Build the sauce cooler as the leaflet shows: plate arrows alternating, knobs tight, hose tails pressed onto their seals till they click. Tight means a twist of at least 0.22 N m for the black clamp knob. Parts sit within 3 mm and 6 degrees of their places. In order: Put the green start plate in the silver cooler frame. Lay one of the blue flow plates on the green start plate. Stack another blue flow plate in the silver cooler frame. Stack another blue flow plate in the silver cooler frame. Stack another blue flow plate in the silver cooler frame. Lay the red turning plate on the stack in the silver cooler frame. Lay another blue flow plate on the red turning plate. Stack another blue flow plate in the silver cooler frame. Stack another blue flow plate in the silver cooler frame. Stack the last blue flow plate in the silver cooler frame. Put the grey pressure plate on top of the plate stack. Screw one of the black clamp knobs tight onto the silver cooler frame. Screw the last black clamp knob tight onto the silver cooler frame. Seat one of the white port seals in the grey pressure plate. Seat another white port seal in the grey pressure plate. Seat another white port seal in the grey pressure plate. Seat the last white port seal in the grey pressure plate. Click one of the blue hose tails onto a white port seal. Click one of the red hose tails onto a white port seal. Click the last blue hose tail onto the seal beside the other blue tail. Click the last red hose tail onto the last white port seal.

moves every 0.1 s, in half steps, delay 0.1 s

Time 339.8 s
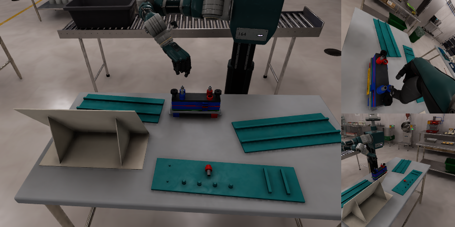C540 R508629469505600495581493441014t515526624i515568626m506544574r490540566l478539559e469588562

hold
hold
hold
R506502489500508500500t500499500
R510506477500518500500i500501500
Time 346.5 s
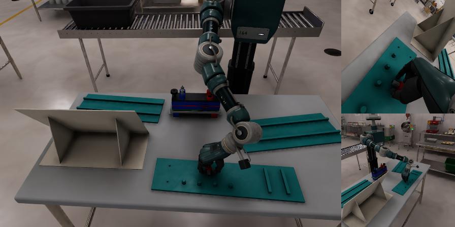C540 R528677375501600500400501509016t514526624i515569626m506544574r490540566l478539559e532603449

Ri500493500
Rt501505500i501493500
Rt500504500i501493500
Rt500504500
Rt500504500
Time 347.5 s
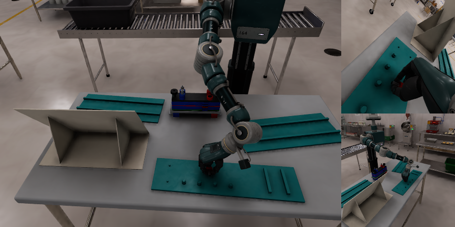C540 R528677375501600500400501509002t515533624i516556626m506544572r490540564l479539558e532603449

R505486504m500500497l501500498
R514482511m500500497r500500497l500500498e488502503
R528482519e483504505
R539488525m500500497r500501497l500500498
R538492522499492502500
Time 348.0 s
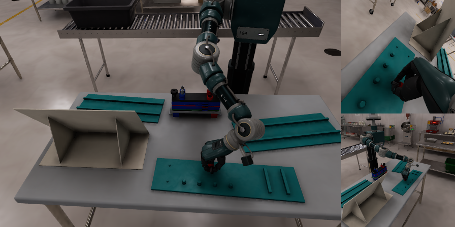C540 R531674376501600500400501509001t515534624i516556626m506544568r490540560l479540554e528603450

R526498515500458500500m500500497r500501498l500501498
R511500506500422500500
R500500503500402500500m500501498r500501498l500501498e407478531
R500500503498396499500
R502498504500396497500e412472540
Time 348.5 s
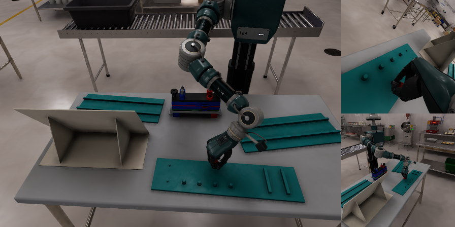C540 R536674379500600500407500464002t515534624i516556626m507544564r490541557l478541552e514600454

R503500502501396498500
R504500501500394500500
R502500501498402499500e443478537
R502498501498436499500
hold
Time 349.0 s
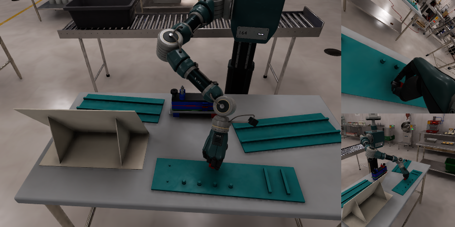C540 R536674380501600500472500404002t515534624i516556625m507545563r490542556l478541551e495594465

hold
hold
hold
hold
R499500502
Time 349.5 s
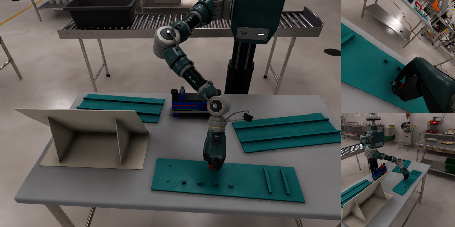C540 R536673379501600500483500402002t515534624i516556625m507545563r490542556l478541551e493593465

hold
hold
hold
R503508502
R503516502
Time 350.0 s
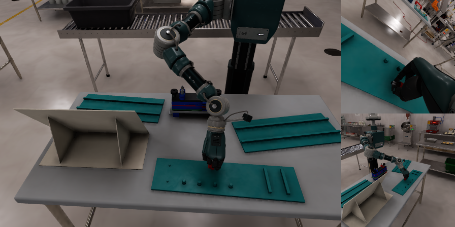C540 R536674379501600500483500402002t515534624i516556625m507545563r490542556l478541551e493593466

R503518502
R502512501t501513496i502487495m500500499r500501500
Rt500504499i501496499m500500499
R502502501t500499500i500501500m500500501r500499500
Rt500499500i500501500m500500501r500499500
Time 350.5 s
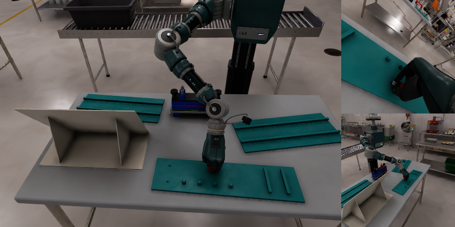C540 R536677379501600500483500402003t515533624i516557626m507545563r490543556l478541551e494595466

Rt500499500i500502500
Rt500498500i500502500
Rt500495500i499507500m500499501r500500501l500499501
Rt500492500i499510500m500498504r500498503l501498503
Rt500495500i499508500m500499503r500499506l501499505
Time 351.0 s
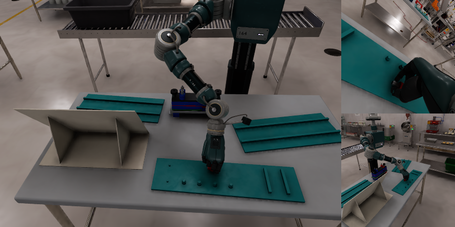C540 R535677379501600500482500402010t515528624i516563626m507545565r490541557l478540551e494595466

Rt500498500m500497505r500499504
Rm500500506l500500502
Rr500500502l500500502
R504498501500500503500m500501504
R506498502503500515500r500500502l500500502
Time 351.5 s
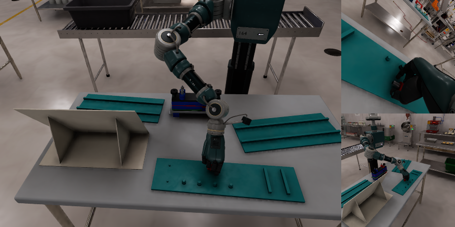C540 R535677379501600500482500402016t515525624i515569626m507543572r490540562l478539557e494595466

R509498502505500529500r500500502l500500502
R512498501506498538500r500500502
R513500500506498541500r500500502
R510500500506500541500l501500501
R510502500506500541500e560496466
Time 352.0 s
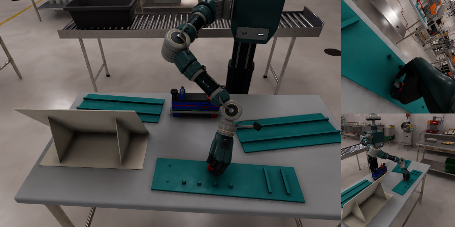C540 R536677380474596504483500401016t515525624i515569626m507543574r490540565l478539559e502594459

R510502500506500541500e564498467
R510500500506500541500
R510500500508500539500e559526480
R509502502508500539500e557534486
R509504502508500539500e561536487
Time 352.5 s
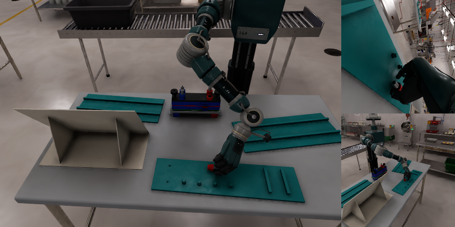C540 R537677379442581510483500401016t515525624i515569626m507543574r490540566l479539560e517595452

R507504501504500537500e557538492
R507502501501500524500
hold
R500498503500500503500
hold
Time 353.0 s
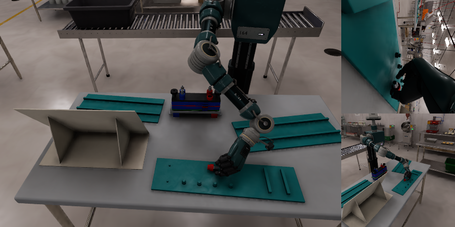C540 R537678379427567512483499401016t515525624i515569626m507543574r490540566l479539560e527602450

R502500501
R502500501
R499500502
Rt500503500i500496500
Rt500505500i500493500
hold
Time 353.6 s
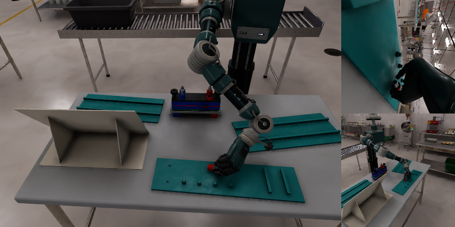C540 R537678380427567513483500401013t515526624i515567626m507543574r490540566l479539560e527602450

Rt500504500i501493499
Rt500504500i501493500
hold
Rt499504500
Rt500503499i501495498
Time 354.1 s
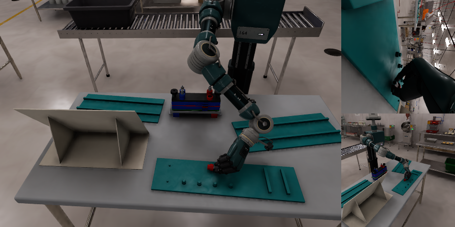C540 R537678380427567513483500401004t515532625i516558626m507543574r490540566l479539560e527602450

Rt501511496i502488495m500500498r500501498l500500498
Rt502518494i503481492m500500497r500500497
Rt502520493i503481492m500500497l500500497
R503494502m500500497r500500497
R502488501500500497500m500500497r500500497l501500498
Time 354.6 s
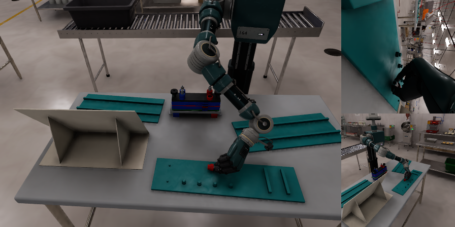C540 R537678380427567513483500401002t515533624i516556625m507543571r491540563l479540557e527602450

R499484502497500485500m500500497r500500497l501501498
R496484502495500471500m500500497r500500497l500501498
R495484503494500462500
R495484503494500459500m500500497r499501497l500500498
R495484503492500461500
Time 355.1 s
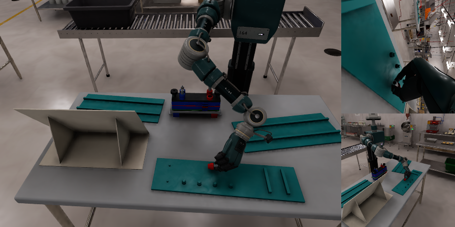C540 R536675380442581510483500401002t515533624i516556625m507543567r491540559l479540554e518598452

R495486503492500461500m500500497l500501498
R496488502494500459500
R495488503494500459500m500501498r500501499l500501499
R495490503494500462500e451500533
R495490503494500462500e454500533
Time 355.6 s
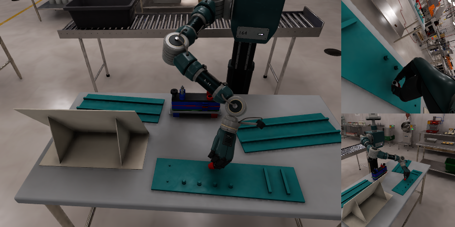C540 R536672380474597504483500401002t515533624i516556625m507544563r490541557l478542552e501597460

R496490502492500461500r500502499l500500499e457506535
R495492503492500461500e458510538
R493496502494500459500
R495500503494500459500
R495500503492500461500
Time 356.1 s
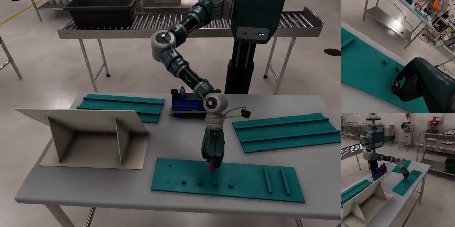C540 R535670380509600498483500401002t515533624i516556625m507545563r490543556l478542551e490598470

R496502505494500462500
R495502503495500461500
R495504503494500459500
R496504502492500461500e486514524
R496504505492500461500
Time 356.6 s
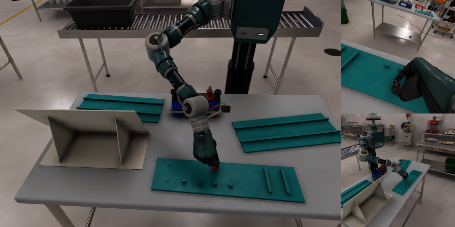C540 R535671380543590493483500401002t515533624i516556625m507545563r490543556l478542551e484603479

R499502504494500459500
R498504503494502462500
R500500503496502476500
hold
Rt503516494i503485494
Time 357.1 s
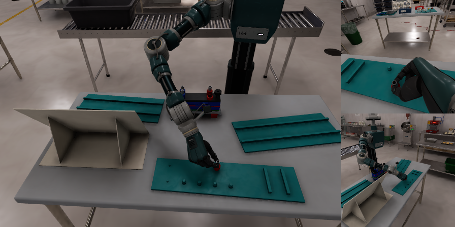C540 R534671380566574488482500402002t515533624i516556625m507545563r490543556l478542551e482610484

Rt502510497i501491497m500501499
Rt502508498i501492498
hold
R506498502i501491497
hold
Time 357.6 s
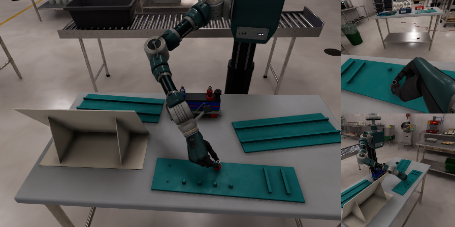C540 R534671380566574488482500402003t516533624i516557626m507545562r490543556l478542551e482610485

hold
hold
R503504502496498499500
R503510502492500497500
R503512505492500497500
